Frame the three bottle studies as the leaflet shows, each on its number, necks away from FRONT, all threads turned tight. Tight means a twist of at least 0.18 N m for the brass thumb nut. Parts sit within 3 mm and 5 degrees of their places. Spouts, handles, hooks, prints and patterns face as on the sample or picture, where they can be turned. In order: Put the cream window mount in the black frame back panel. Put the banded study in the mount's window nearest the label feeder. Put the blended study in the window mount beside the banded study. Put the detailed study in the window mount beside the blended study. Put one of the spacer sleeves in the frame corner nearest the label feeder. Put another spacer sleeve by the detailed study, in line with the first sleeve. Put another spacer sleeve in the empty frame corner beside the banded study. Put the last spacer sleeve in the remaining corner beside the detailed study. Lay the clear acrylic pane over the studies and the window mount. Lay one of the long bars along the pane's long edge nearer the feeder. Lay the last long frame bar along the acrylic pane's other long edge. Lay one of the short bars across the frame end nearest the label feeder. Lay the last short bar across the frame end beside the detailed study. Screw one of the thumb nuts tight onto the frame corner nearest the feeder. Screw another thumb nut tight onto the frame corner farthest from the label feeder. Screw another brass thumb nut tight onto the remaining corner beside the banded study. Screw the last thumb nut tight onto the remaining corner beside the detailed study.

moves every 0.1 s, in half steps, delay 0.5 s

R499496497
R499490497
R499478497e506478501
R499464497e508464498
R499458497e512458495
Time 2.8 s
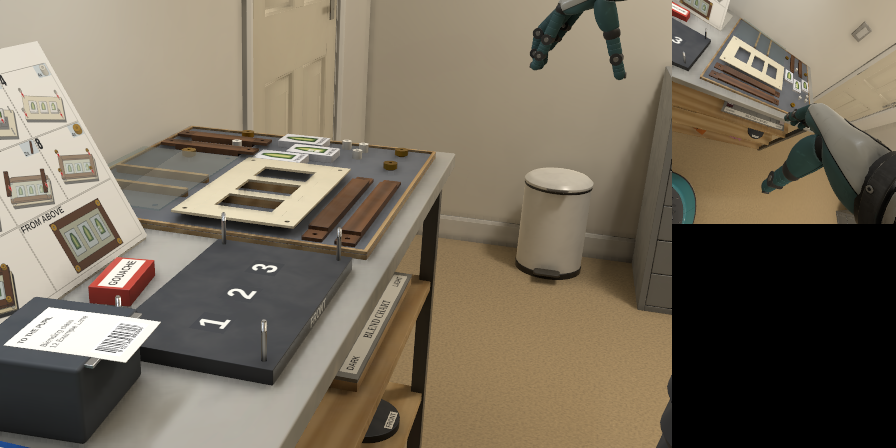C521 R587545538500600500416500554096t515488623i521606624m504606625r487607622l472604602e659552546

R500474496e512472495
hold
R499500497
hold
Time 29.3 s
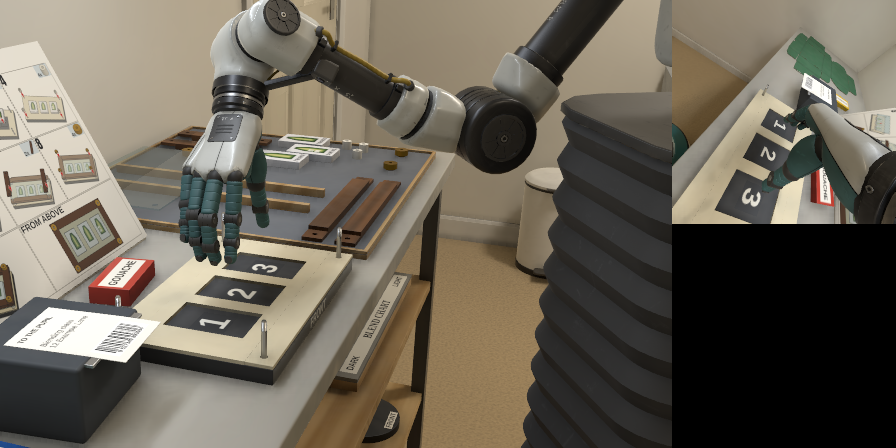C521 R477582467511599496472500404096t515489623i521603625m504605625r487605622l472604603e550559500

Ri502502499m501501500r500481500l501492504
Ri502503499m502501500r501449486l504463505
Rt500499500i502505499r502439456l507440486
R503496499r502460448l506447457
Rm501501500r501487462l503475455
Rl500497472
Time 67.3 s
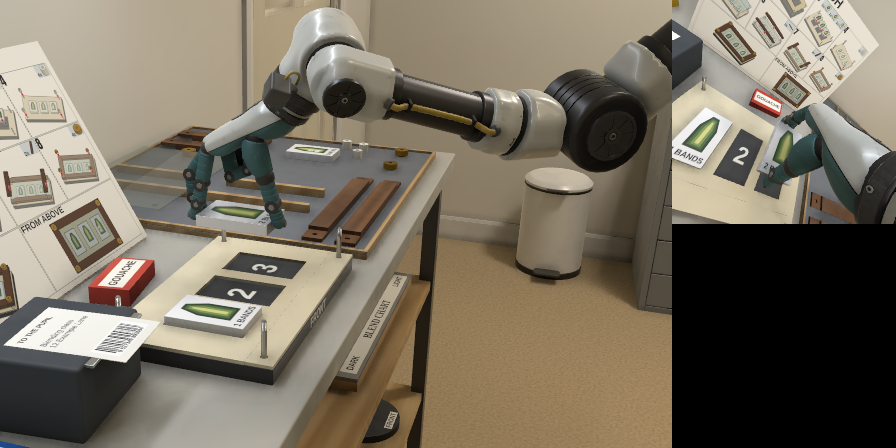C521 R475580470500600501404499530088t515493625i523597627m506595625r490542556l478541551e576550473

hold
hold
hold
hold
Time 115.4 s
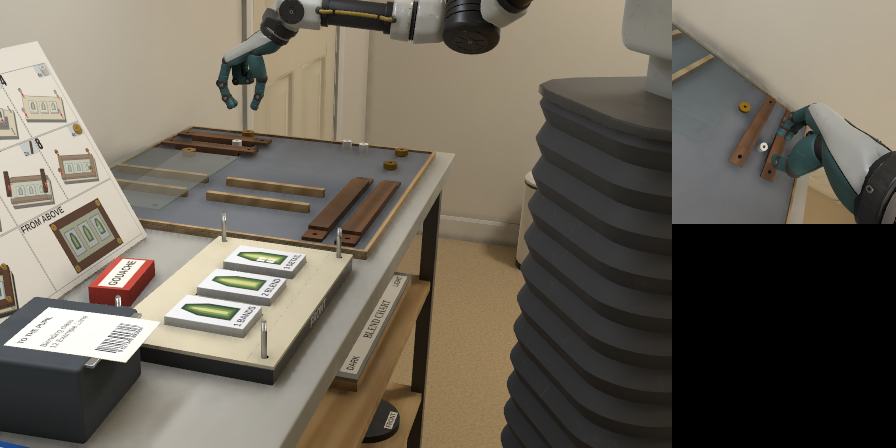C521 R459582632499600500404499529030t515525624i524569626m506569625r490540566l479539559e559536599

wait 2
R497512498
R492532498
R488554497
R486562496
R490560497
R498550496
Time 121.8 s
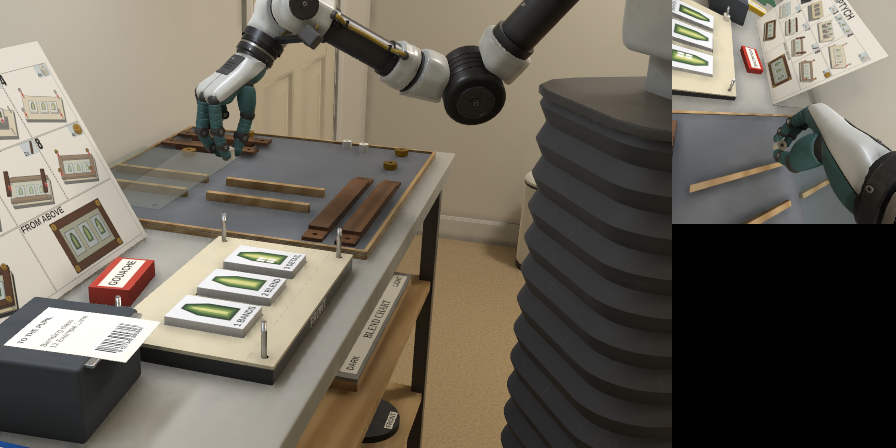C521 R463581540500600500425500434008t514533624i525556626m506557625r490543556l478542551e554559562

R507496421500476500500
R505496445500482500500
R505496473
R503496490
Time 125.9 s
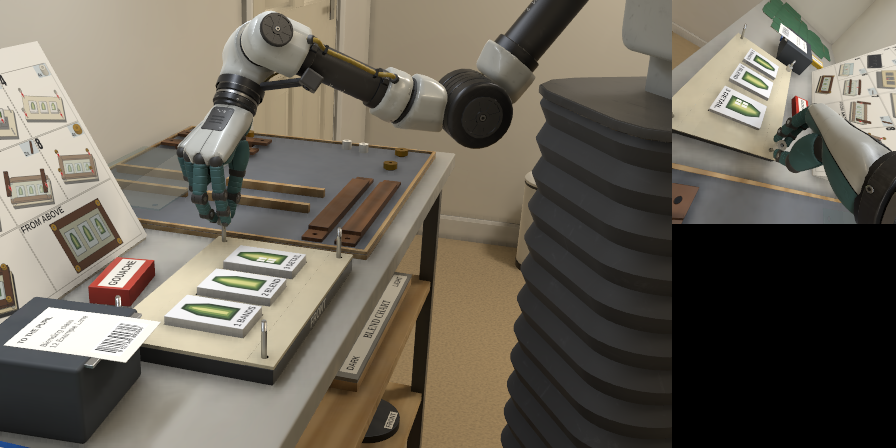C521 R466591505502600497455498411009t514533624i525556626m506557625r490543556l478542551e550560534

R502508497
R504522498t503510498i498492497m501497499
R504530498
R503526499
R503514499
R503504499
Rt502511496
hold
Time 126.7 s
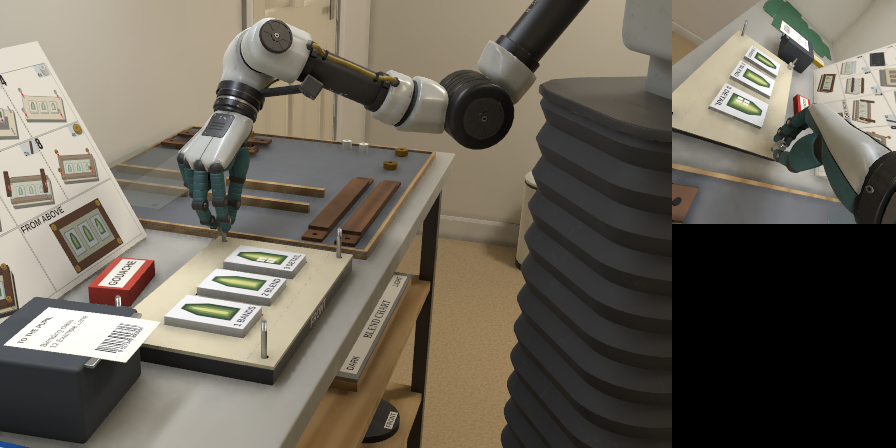C521 R466596505502600497455498411009t515533625i524556626m507558625r490543556l478542551e551560534

hold
Rt501506499i499496499m500498499
Rt500500501i500499500m500499500
Rt500498500i500502500m500502500
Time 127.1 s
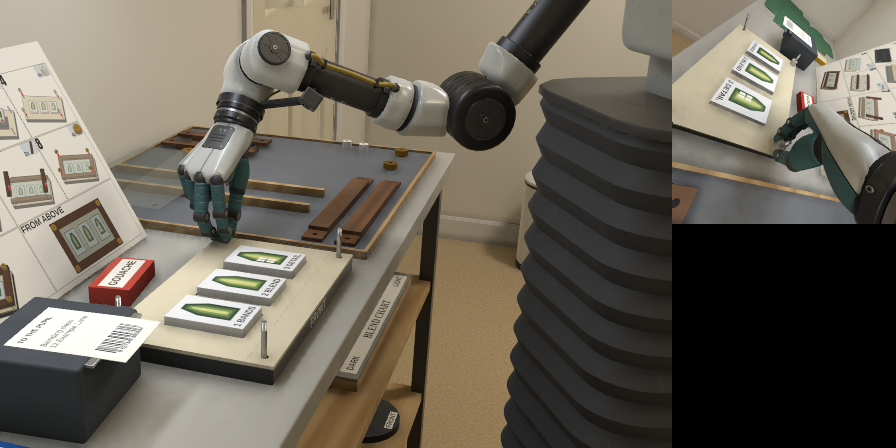C521 R466597505502600497455498411009t515533625i525556626m507558626r490543556l478542551e552561534

Rt500496500i500504500m500504500
Rt501491499i499512499m500511499r500499502l500499501
Ri499514499m500512500r501497503l501497503
Rt500496500i499509499m500507500r500498506l501498505
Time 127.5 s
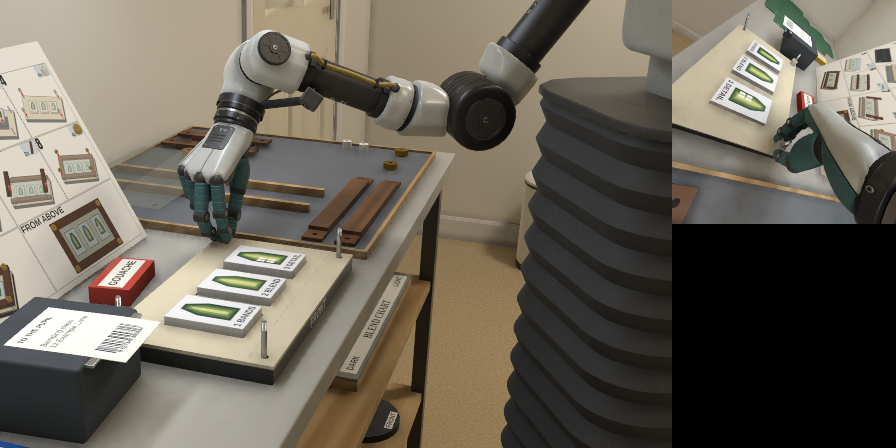C521 R466597505502600497455498411010t515532625i525557627m507558626r490543556l478542551e552561534

Ri500502500m500501500r500499504
Rt500501500l500500502
Rr500500502l500500502
Rr500500502
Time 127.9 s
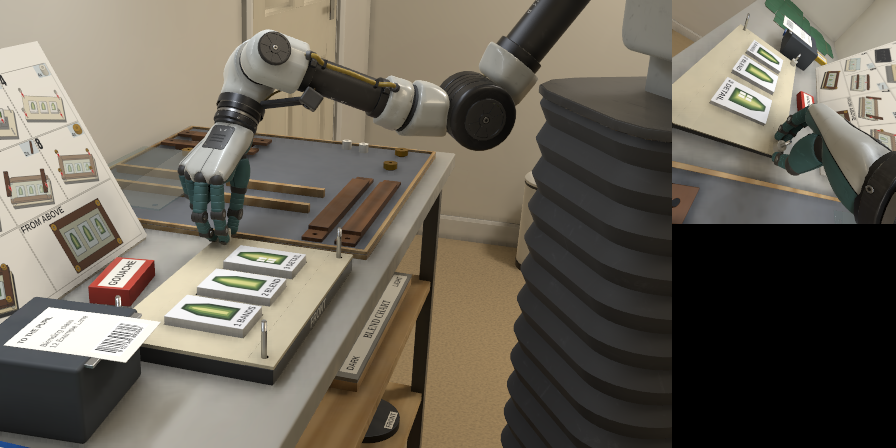C521 R466597505502600497455498411031t515524624i524569626m507570625r490541558l479539553e552561534

Rr500500502
R501486498r500500502l501500502
R501470498r500500502
R501448498r500500502
R503430499l500500501
R499428513502496501500
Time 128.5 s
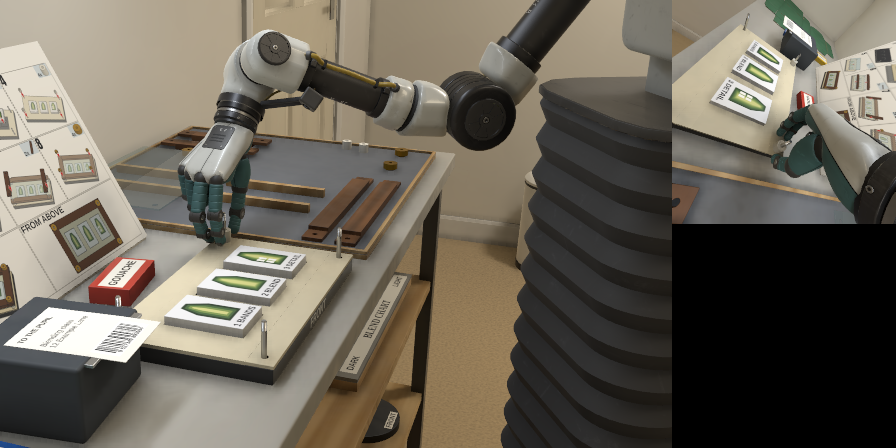C521 R466597505502600497455498411029t515525624i524569626m507569625r490540563l478539557e552561534

R492446542502488501500
R485470565503482502500
R482486578502480501500
R487494566502482501500
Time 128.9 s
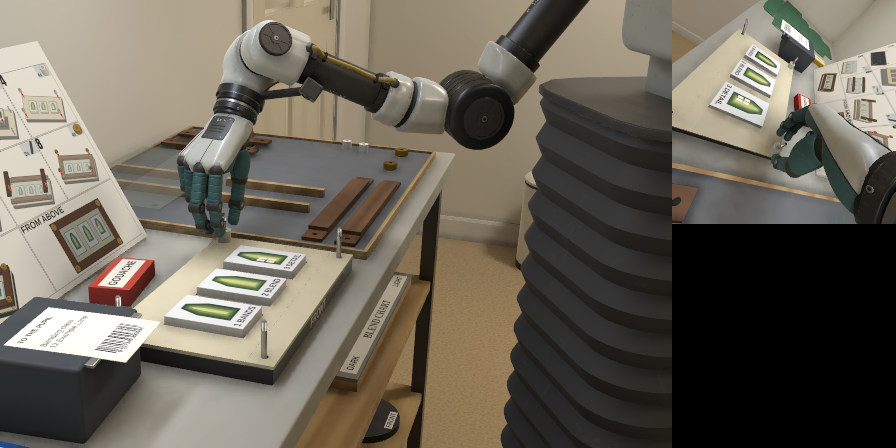C521 R466591505501600497455498411029t515525624i524569626m507569625r490540565l479539559e550560534

R489494549502486501500
R496496526502492501500
R499496509
hold
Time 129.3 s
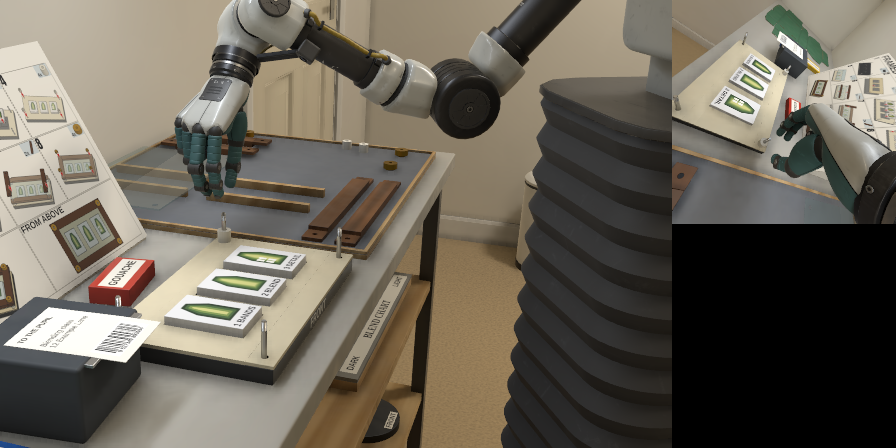C521 R464582514500600499463499407029t515525624i524569626m507569625r490540566l479539560e545556543

hold
hold
B499498497
B497493488
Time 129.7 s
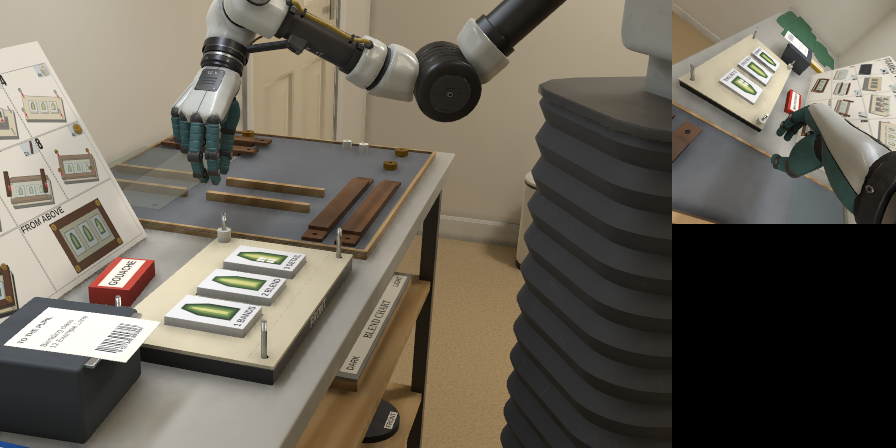C521 R461582523500600500471500404029t515525624i524569626m507569625r490540566l479539560e542553548

B493486475
B488478460
R505496508 B484471449
B481466439
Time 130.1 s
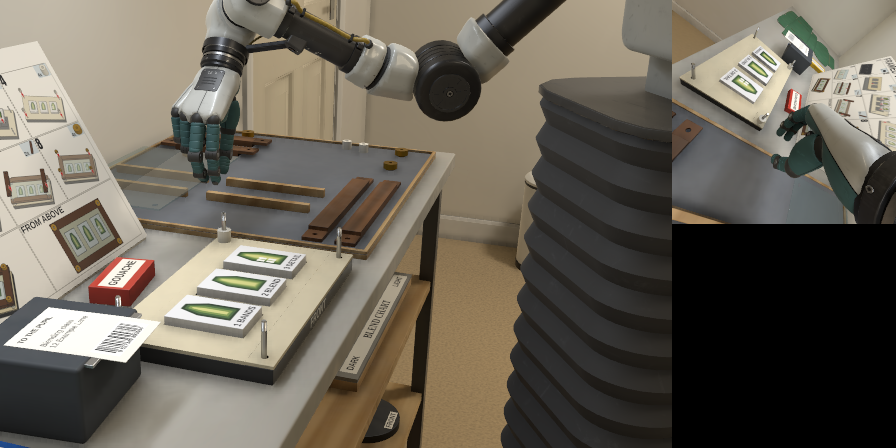C521 R461582524500600500470500405029t515525624i524569626m507569625r490540566l479539560e542553548

B479462432
B478460427
B477459425
B478461428
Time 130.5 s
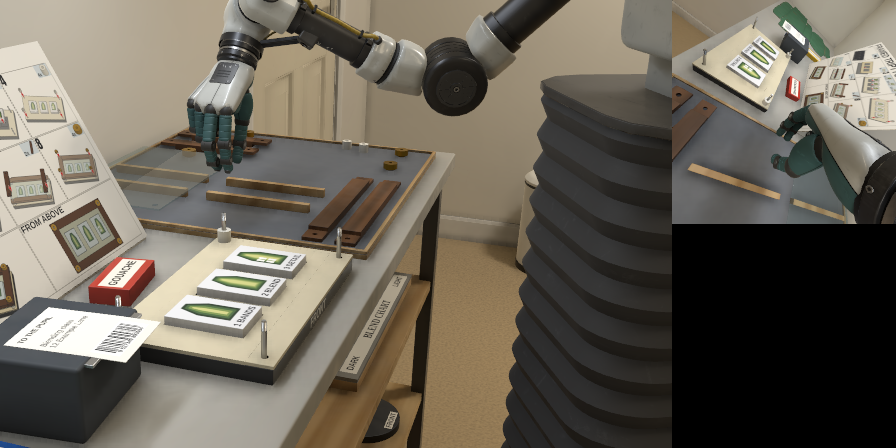C521 R469582552500600500459500409029t515525624i524569626m507569625r490540566l479539560e550553564

B479463432
B482467440
B484471448
B488478461
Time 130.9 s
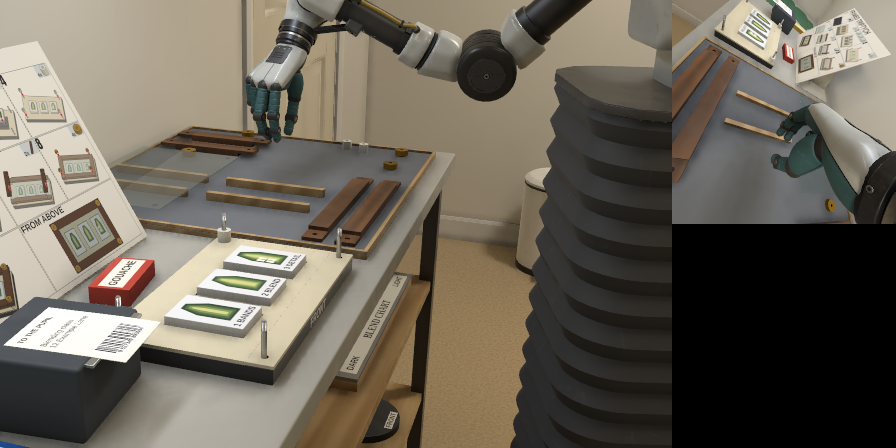C521 R486582592500600500443500418029t515525624i524569626m507569625r490540566l479539560e570553592

B493486474
B497494488
hold
hold
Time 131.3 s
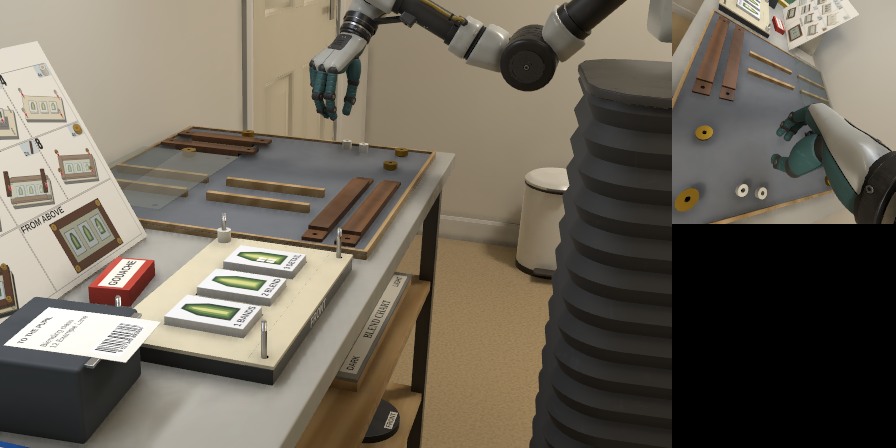C521 R510582628500600500430500429029t515525624i524569626m507569625r490540566l479539560e592553613

hold
hold
hold
hold
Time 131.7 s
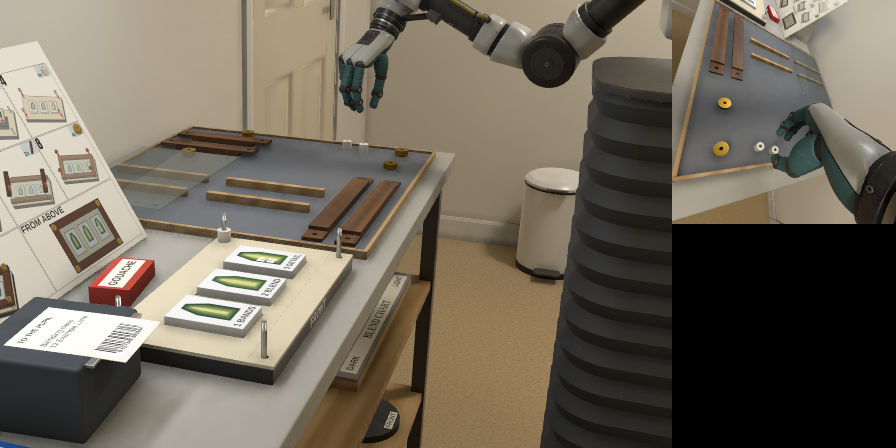C521 R517582637500600500426500432029t515525624i524569626m507569625r490540566l479539560e599553617

hold
hold
hold
hold
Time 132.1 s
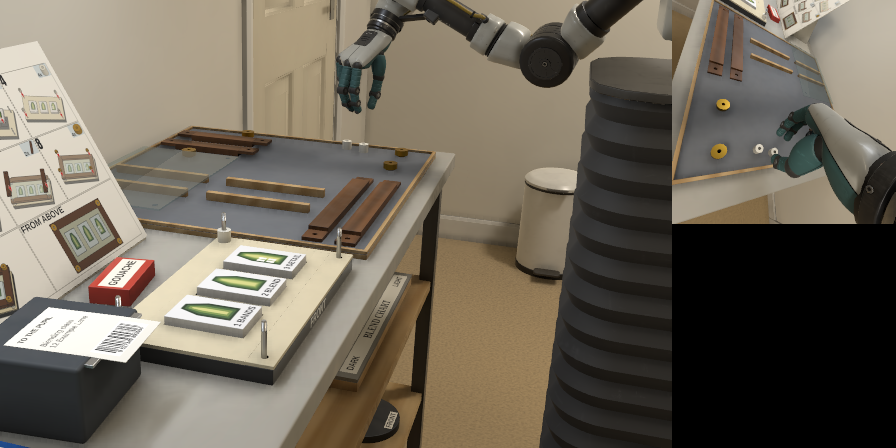C521 R517582637500600500426500432029t515525624i524569626m507569625r490540566l479539560e599553618

hold
hold
hold
R504514493
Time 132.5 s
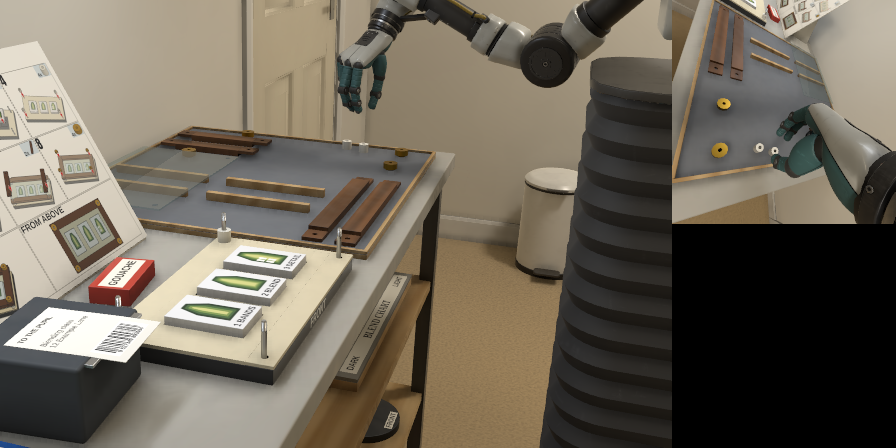C521 R517582636500600500426500432029t515525624i524569626m507569625r490540566l479539560e599553618

R504532489
R506554482500498500500
R504560481
R504560486
R501548494
R502536497
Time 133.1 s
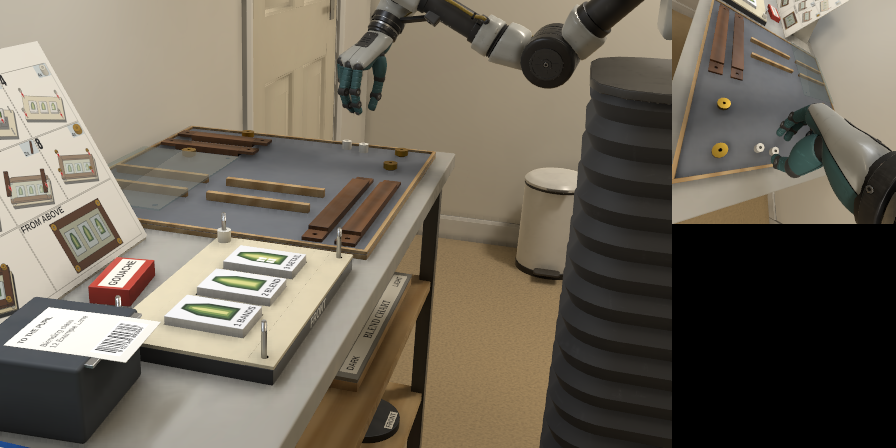C521 R517586636500600500426500432029t515525624i524569626m507569625r490540566l479539560e600554617

R502528497
R502514497
hold
R501496498
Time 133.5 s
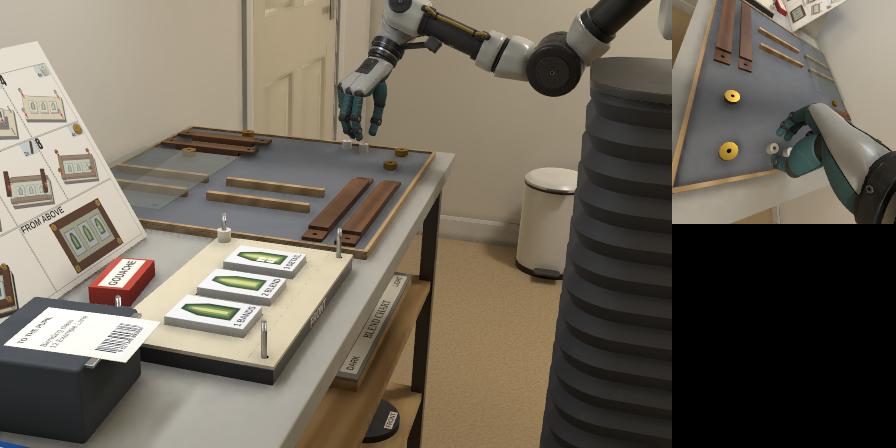C521 R517597634500600500427500432029t515525624i524569626m507569625r490540566l479539560e601556614

hold
hold
hold
hold
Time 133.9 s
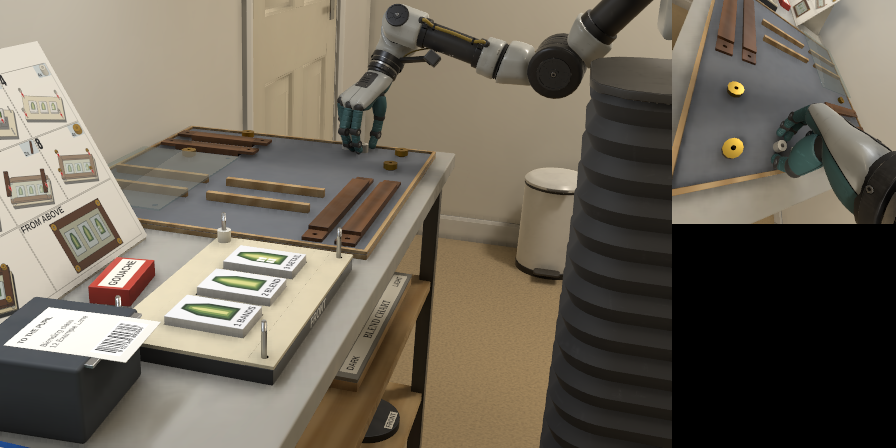C521 R518601634500600500427500432029t515525624i524569626m507569625r490540566l479539560e602557613

Rt500505500i500494500m500495500
hold
Rt500505500i500493500m500495500
Rt500504500i500493500m500495500
Rt500504500i500493500m500495500
Rt500504500i500493500m500495500
Rt500505500i499493499m500495500
Rt500502499i499497499m500499499
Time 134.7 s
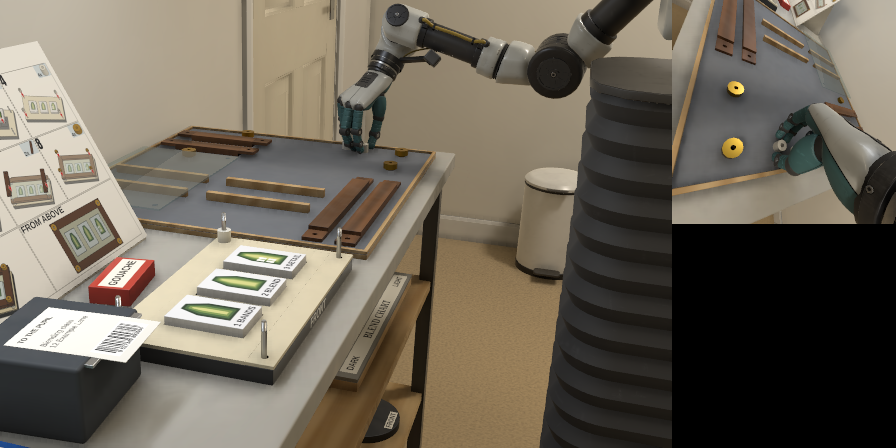C521 R518601634500600500427500432019t515529624i524563626m507564625r490540566l479539560e601557613

Rt501507497i499497498m499498498r500500499l500500499
Rt501512496i499496498m499496498r500500497l501500497
Rt501513496i499494498m499495498
Rt501511497m500495498r500500497l501501497
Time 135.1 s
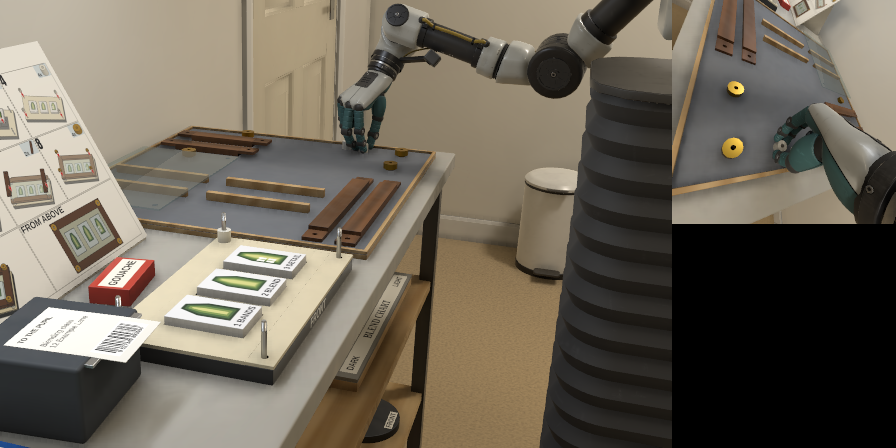C521 R518601634500600500427500432011t515532625i524556626m507559626r490540566l479539560e601557613

Rr500500497l501501497
hold
Rr500500497l500500498
R501494498
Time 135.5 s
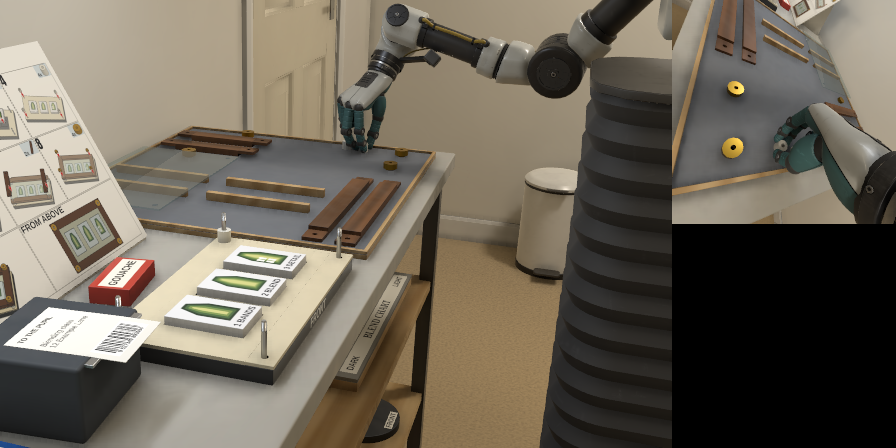C521 R518601634500600500427500432009t515534624i524556626m506559625r490540563l479539557e601557613

R501480498r500501497l500500498
R501462498
R501440498
R502426497r500501498l500501499
R501416498
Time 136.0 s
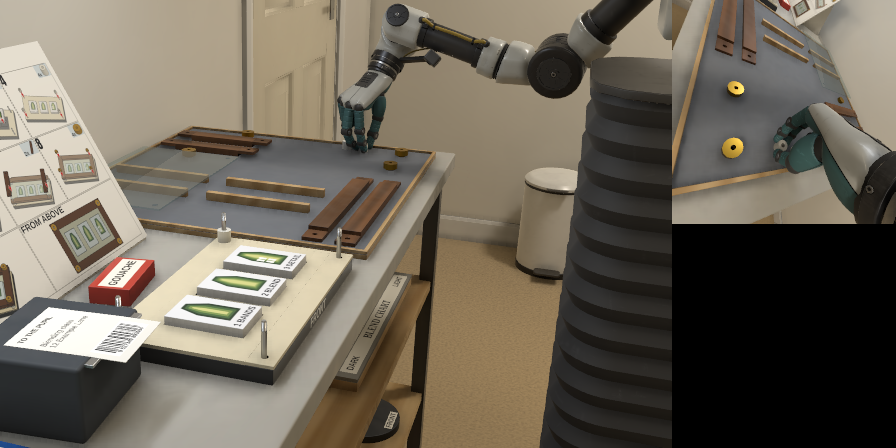C521 R518601634500600500427500432009t515534624i525556626m506559625r490540559l479540554e601557613

R497420501500502500500
R484446511500512500500r499501499l500501499
R472476523497524501500
R469496526497526501500
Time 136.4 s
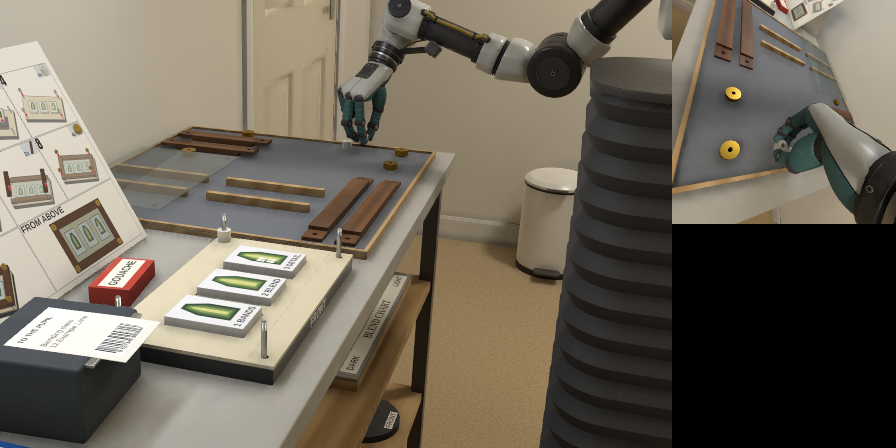C521 R518593634500600500427500432009t515534624i525556626m506559625r490541557l479540552e601556614

R476498521500520500500
R488496509500512500500
hold
hold
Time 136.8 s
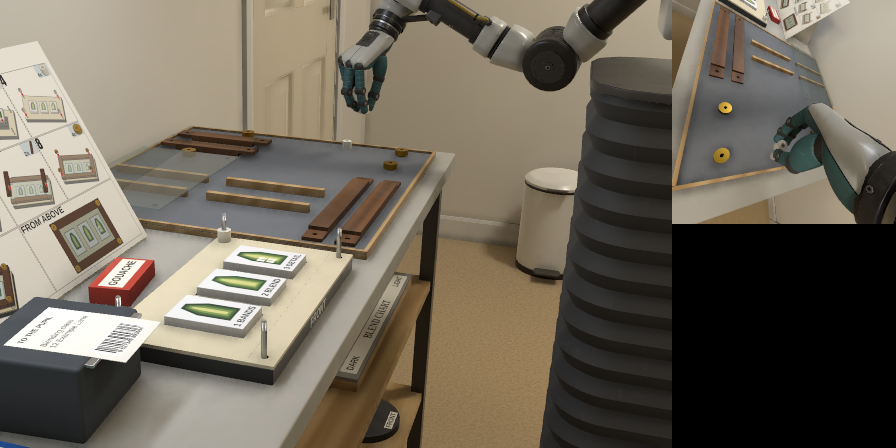C521 R515581636500600499422499437009t515534624i525556626m506559625r490543556l478541551e598553616

hold
hold
B500502502
B500506510
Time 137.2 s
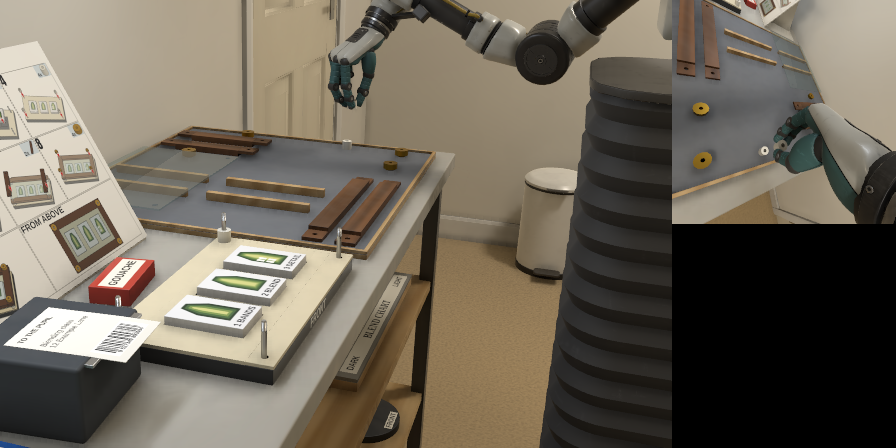C521 R511581639500600499416499445009t515534624i525556626m506559625r490543556l478542551e597552617

R500496496i498493497 B500513520
B500521532
B501529542
B500536553
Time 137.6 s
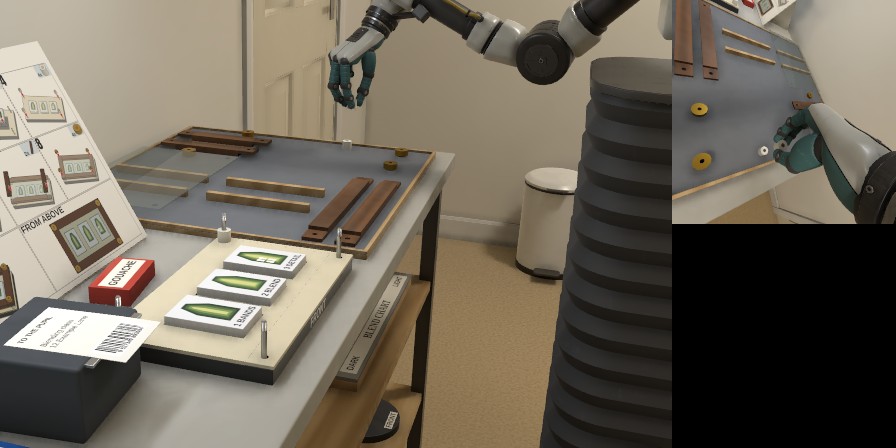C521 R511581638500600499416499445009t515534624i525556626m506559625r490543556l478542551e597552617

B500541561
R503496499502500501500 B499546569
R504496500 B499550575
B498552580
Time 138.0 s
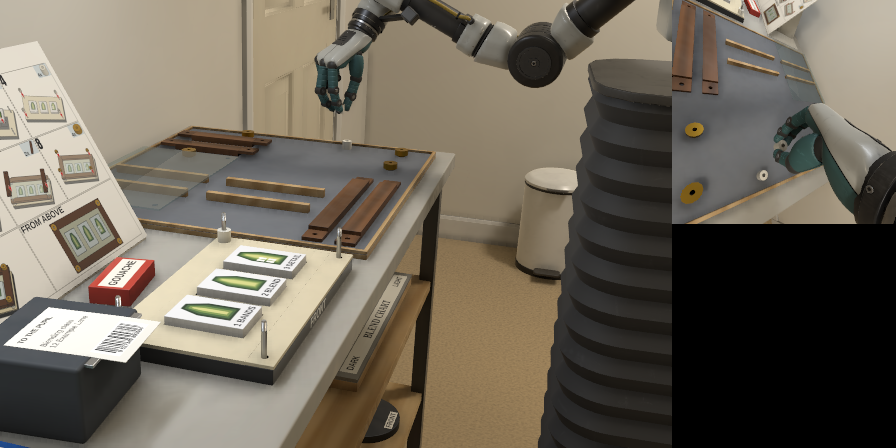C521 R499581617500600498422499437009t515533624i524555625m506559625r490543556l478542551e588552605

B498554582
B498555584
B499556584
B499556584
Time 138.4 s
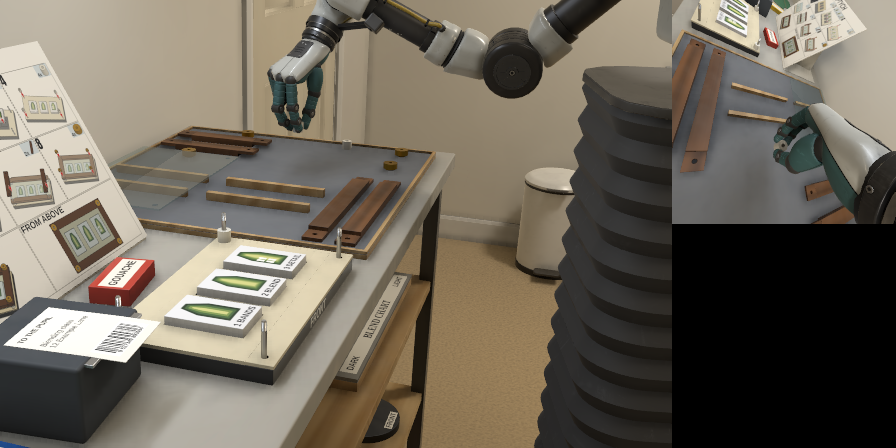C521 R483581577500600499434499425009t515533624i524555625m506559625r490543556l478542551e572552578

B499553580
B498549575
B499546570
B499541561
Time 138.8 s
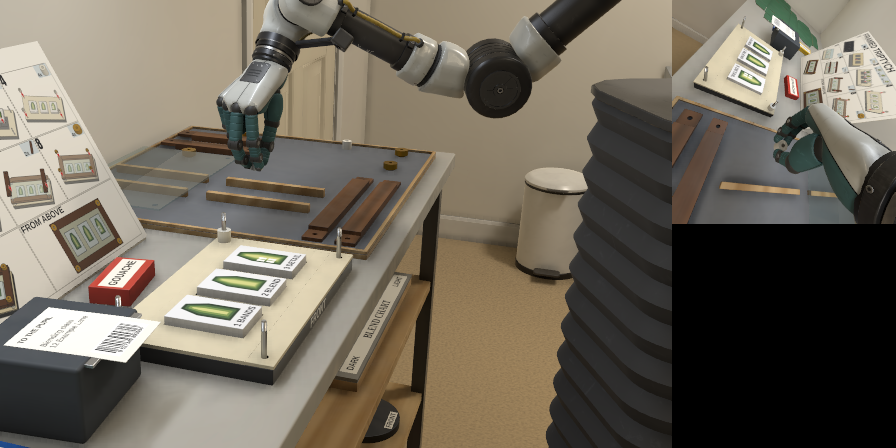C521 R473581519500600499454499411009t515533624i524555625m506559625r490543556l478542551e559552541

B500535553
B500528543
B500521532
B500515522
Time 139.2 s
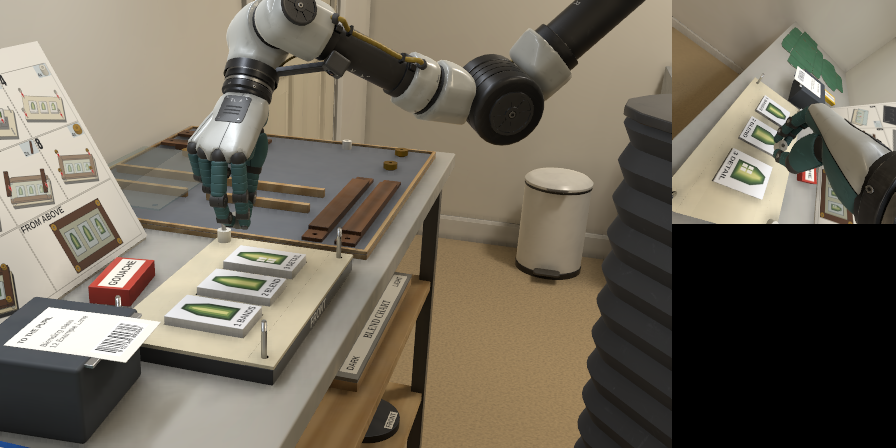C521 R477581464500600499474499403009t515533624i524555625m506559625r490543556l478542551e555552505

B500507511
hold
hold
hold
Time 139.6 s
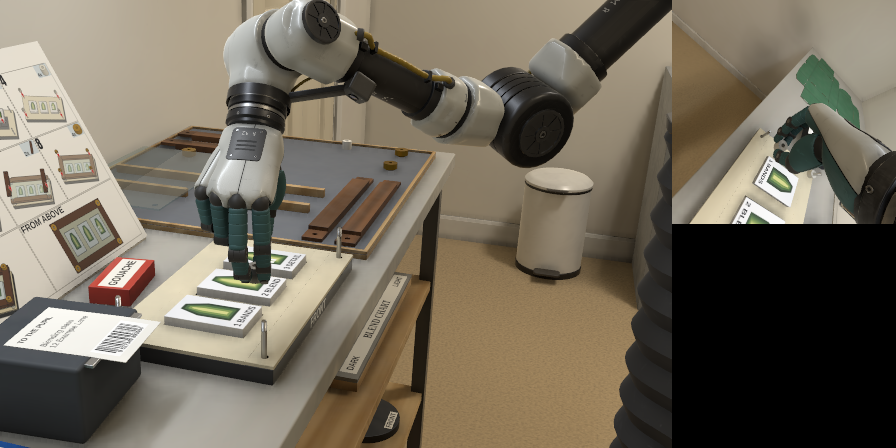C521 R484581433500600499487499401009t515533624i524555625m506559625r490543556l478542551e557552483

hold
hold
hold
hold
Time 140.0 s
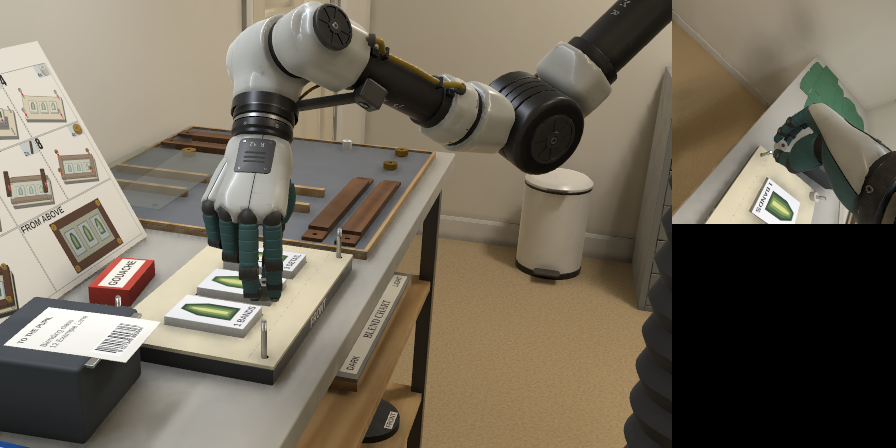C521 R485581429500600499489499401009t515533624i524555625m506559625r490543556l478542551e557552480

hold
hold
R503496499
hold
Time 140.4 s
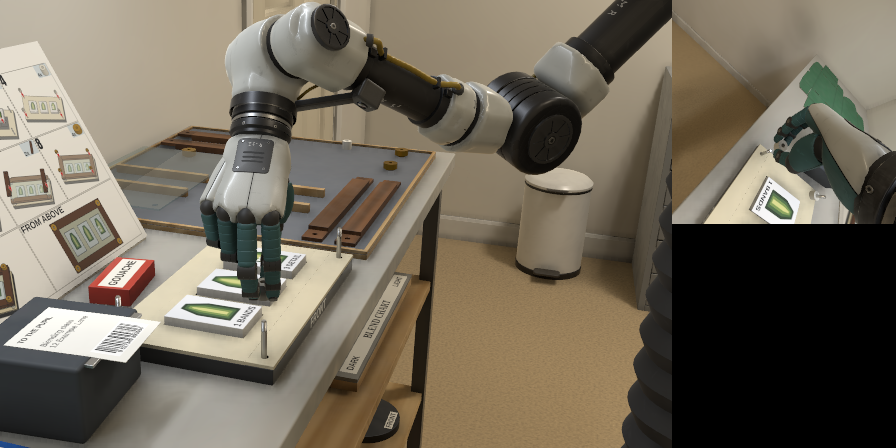C521 R486581428500600499489499401009t515533624i524555625m506559625r490543556l478542551e557552480

hold
hold
R504510500
R505522503
R505528503
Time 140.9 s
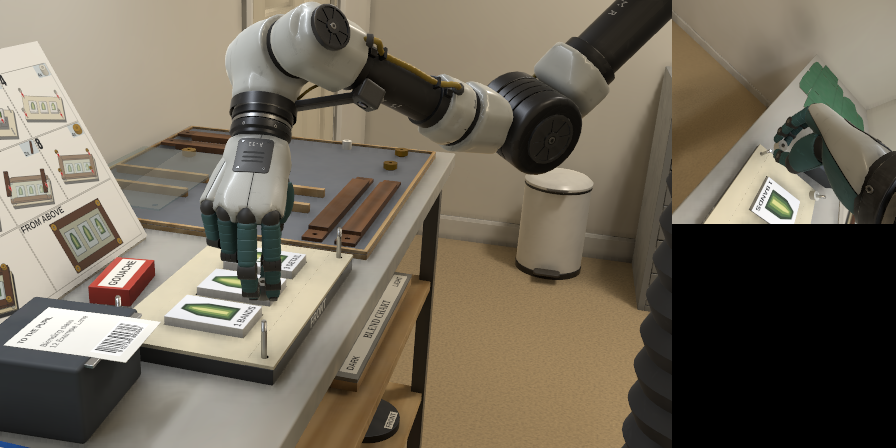C521 R486581428500600499488499401009t515533624i524555625m506559625r490543556l478542551e557552480

R503520502501498503500
R504512500
hold
hold
hold
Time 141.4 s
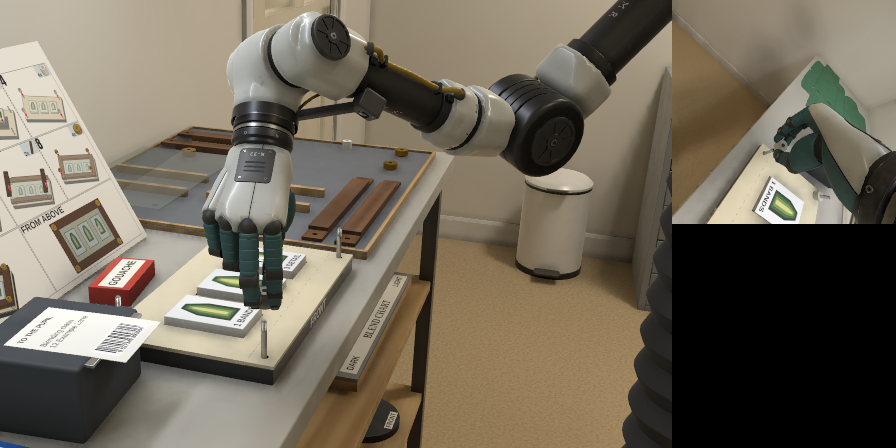C521 R486585429500600499488499401009t515533624i524555625m506559625r490543556l478542551e558553480

hold
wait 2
R500502500
R500506500500502500500
R500512500
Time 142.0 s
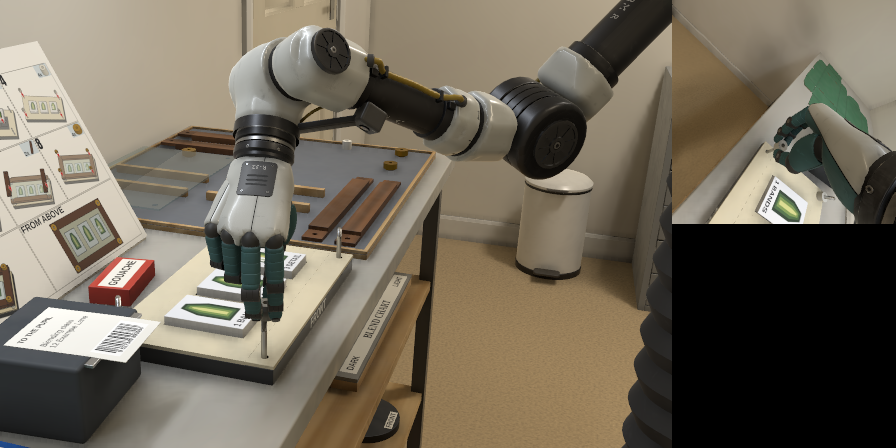C521 R486587429499600499489499401009t515533624i524555625m506559625r490543556l478542551e559553480

R503512499
R503514499
R503510499
R503506499
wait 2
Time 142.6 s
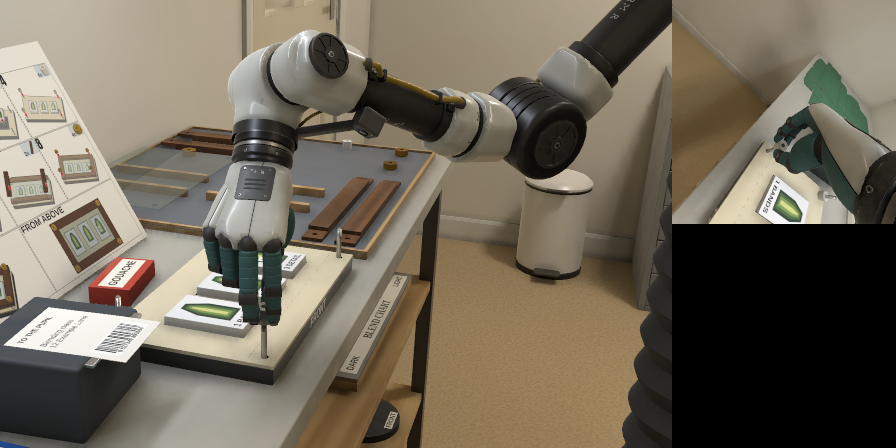C521 R486589429499600499489499401009t515533624i524555625m506559625r490543556l478542551e559553480

hold
hold
hold
hold
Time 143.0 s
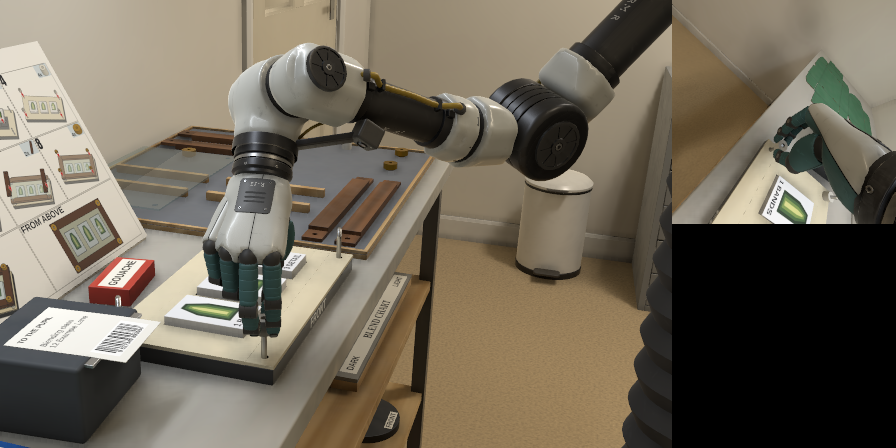C521 R486591429499600499488499401009t515533624i524555625m506559625r490543556l478542551e559554480

R503510499
R503524499
R504532500
R503526499
R503514499
R503504499
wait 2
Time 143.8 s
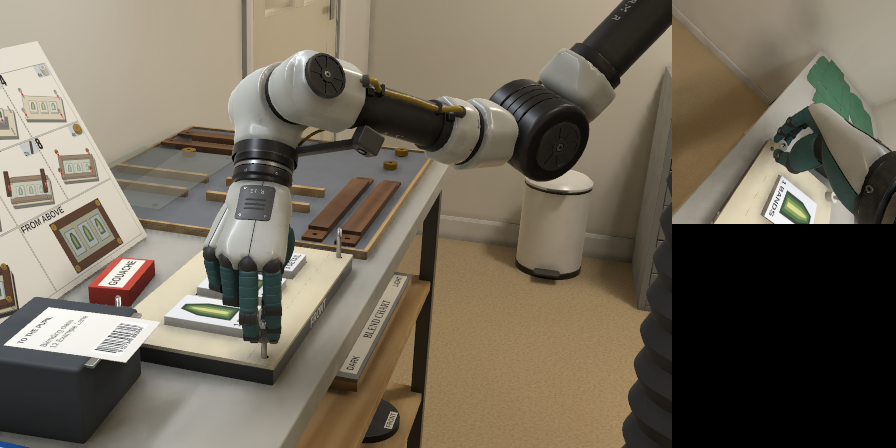C521 R486594429499600499489499401009t515533624i524555625m506559625r490543556l478542551e560554480

Rt501505499i499497499m500497499
Rt501500500i500500501m500499500
Rt500498500i500502500m500502500
Rt500496500i500504500m500504500
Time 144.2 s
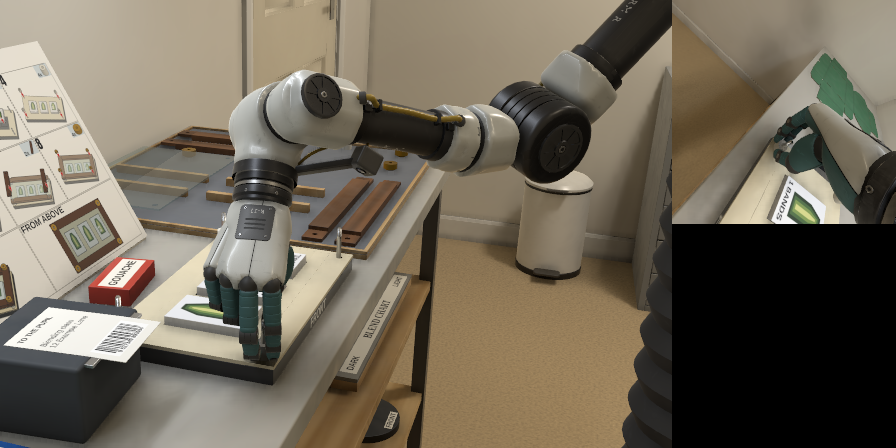C521 R486598429499600499488499401009t515533624i524555625m506559625r490543556l478542551e560554480

Rt500491500i501515500m500510500r500499502l500499501
Ri500514499m500510500r501497503l501497503
Rt500496500i499508499m500506500r500498506l501498505
Ri499501500m500501500r500499504
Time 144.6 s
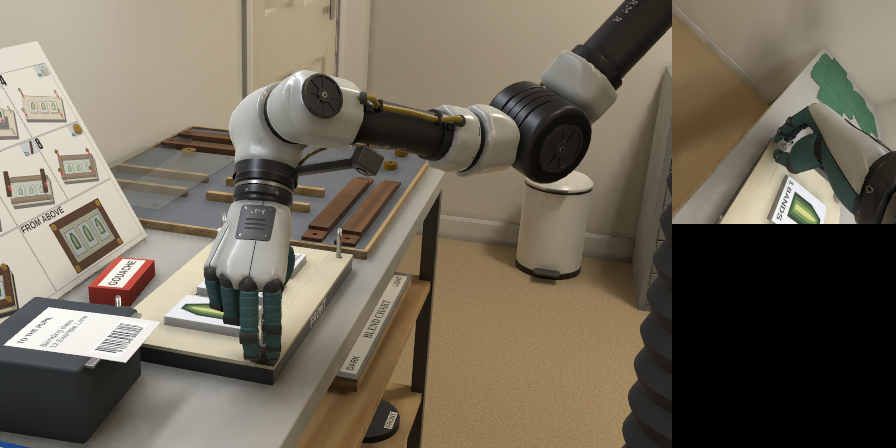C521 R486597429499600499489499401011t515532624i524556626m506559625r490543556l478542551e560554480

Rt500501500r500500503l500500502
Rr500500502l500501503
R503482499r500500502
R503460499r500500502l500500503
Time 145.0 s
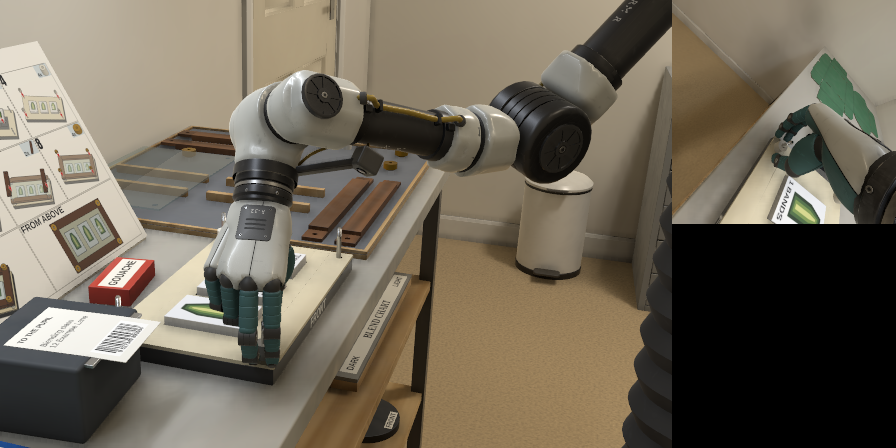C521 R486598429499600499489499401031t515524624i524570625m506570625r490540559l479539554e560554480

R499434502r500500502
R496418507500504500500r500500502
R479426527500512500500r500500502l501500501
R455456557500526500500
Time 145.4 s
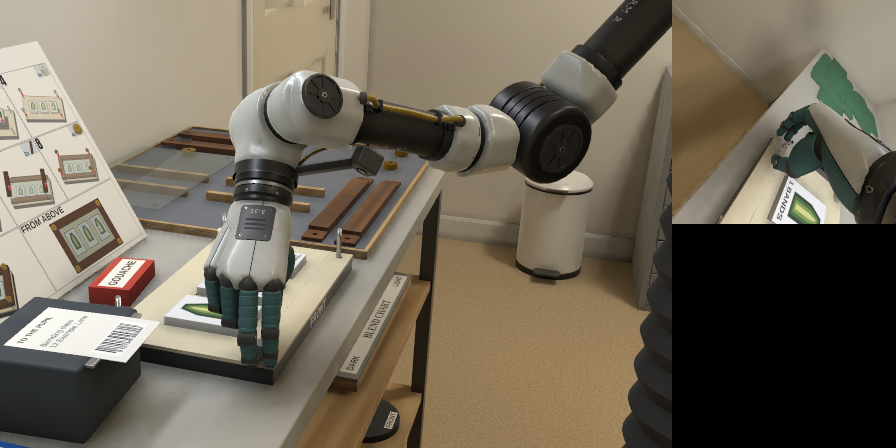C521 R486598429499600499489499401030t515524624i524569626m506569625r490540563l478540557e560554480

R436484581501536498500
R430496587501540498500
R440496574500536500500
R458496552500526500500
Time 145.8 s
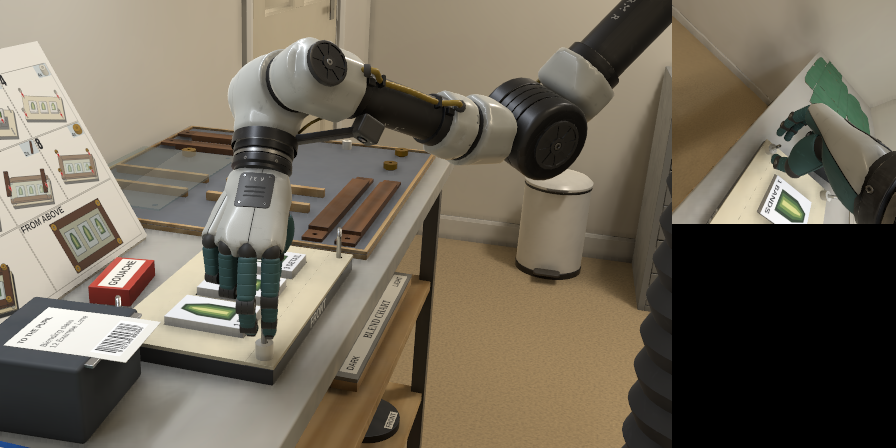C521 R484584431499600499485499401030t515525624i524569626m506569625r490540565l478539559e558553482

R477494531500516500500
R491494511
hold
hold
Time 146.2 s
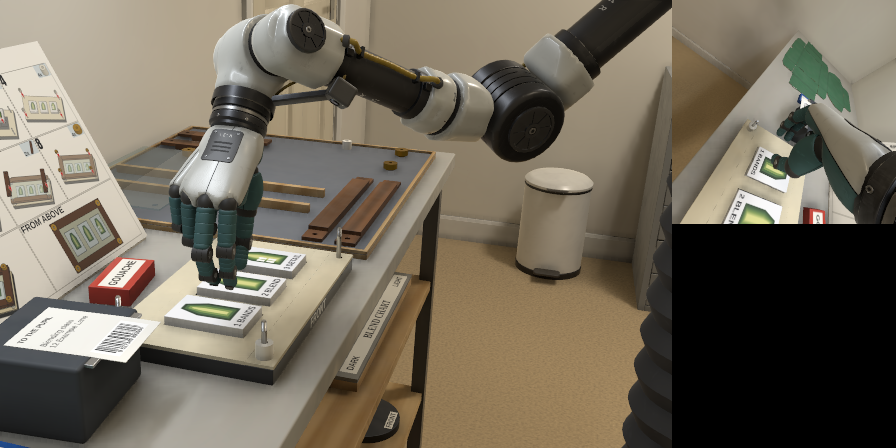C521 R472582445500600500464500407030t515525624i524569626m506569625r490540566l479539560e553549491

hold
hold
B499497496
B497492489
